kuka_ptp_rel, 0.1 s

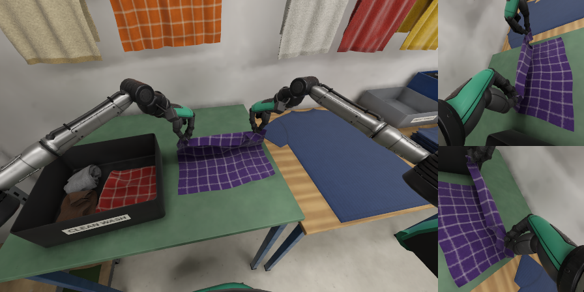R joints 52 53 -48 87 77 -61 -18, 564 -260 1005, 1 0 -100, 78 63 0, 0, tips 17 40 125, 24 50 125, 7 49 126, -10 43 56, -22 42 51. L joints 67 26 -65 82 69 -63 -6, 555 1 1023, 0 0 -100, -58 82 0, 0, tips 15 -35 124, 23 -48 124, 6 -47 125, -10 -43 56, -22 -42 51. Torso joints 356. Base. Head -12 43. Camera 95 -17 1417, 70 -15 -70, -20 -98 1

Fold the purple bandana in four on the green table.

R: PTP_REL {A1 -1.52, A2 1.09, A3 0.04, A4 1.42, A5 0.04, A6 1.17, A7 0.09}
L: PTP_REL {A1 -1.37, A2 1.14, A3 -0.45, A4 2.60, A5 -1.67, A6 0.66, A7 2.04}
